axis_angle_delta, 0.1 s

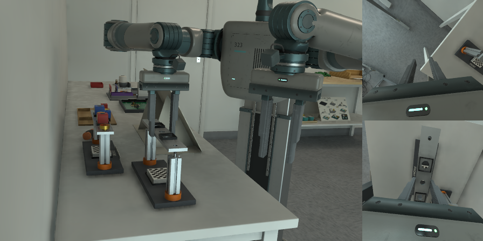R 635 -23 158, 0 0 -100, 80 -60 0, 48. L 721 337 201, -1 0 -100, 9 -100 0, 44. Base. Camera 1401 563 427, -80 -55 -24, -57 82 5

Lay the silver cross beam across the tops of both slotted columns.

right position: 0.0 0.0 -0.7; gripper: 3.8
left position: 0.0 0.0 0.0
base: 0.0 0.0 0.0
